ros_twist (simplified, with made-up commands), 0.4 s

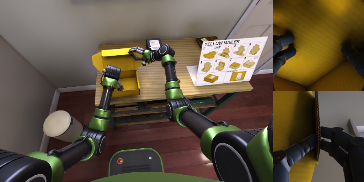R 742 -26 182, 42 91 1, -1 0 100, 0, tips 0 -7 143, 12 8 145, -12 5 147. L 603 88 21, 7 -15 -99, 84 54 -2, 71, tips 0 45 145, 12 -44 146, -12 -42 147. Base. Head -5 59. Camera 99 -7 759, 51 -5 -86, -9 -100 0

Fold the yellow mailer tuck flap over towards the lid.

right_twist: {linear: {x: 0.001, y: 0.000, z: -0.003}, angular: {x: -0.01, y: -0.03, z: 0.00}}
right_gripper: {position: 0.000}
right_thumb: {thumb_x: 0.000, thumb_y: 0.001, thumb_z: 0.003}
right_index: {index_x: 0.000, index_y: 0.000, index_z: 0.000}
right_middle: {middle_x: 0.000, middle_y: -0.002, middle_z: -0.002}
left_twist: {linear: {x: 0.000, y: 0.000, z: 0.000}, angular: {x: 0.00, y: 0.00, z: 0.00}}
left_gripper: {position: 0.068}
left_thumb: {thumb_x: 0.000, thumb_y: -0.004, thumb_z: 0.000}
left_index: {index_x: 0.000, index_y: 0.003, index_z: -0.001}
left_middle: {middle_x: 0.000, middle_y: 0.000, middle_z: 0.000}
cmd_vel: {linear: {x: 0.000, y: 0.000}, angular: {z: 0.000}}
head: {pan: 0.00, tilt: 0.00}
